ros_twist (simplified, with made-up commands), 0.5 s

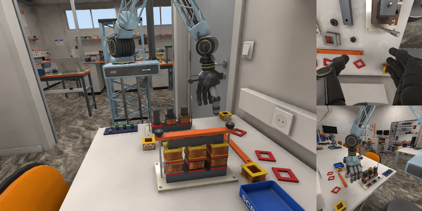R 485 441 139, 0 9 -100, -100 1 0, 109, tips 0 -71 176, 30 63 178, 0 61 178, -30 65 178. Camera 1231 133 430, -94 7 -34, 9 99 -6

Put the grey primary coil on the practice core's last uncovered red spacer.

twist: {linear: {x: 0.217, y: 0.012, z: -0.065}, angular: {x: -0.34, y: 0.05, z: -0.19}}
gripper: {position: 0.080}
thumb: {thumb_x: 0.000, thumb_y: 0.026, thumb_z: -0.002}
index: {index_x: 0.000, index_y: -0.028, index_z: 0.000}
middle: {middle_x: 0.000, middle_y: -0.021, middle_z: 0.000}
ring: {ring_x: 0.000, ring_y: -0.029, ring_z: 0.000}
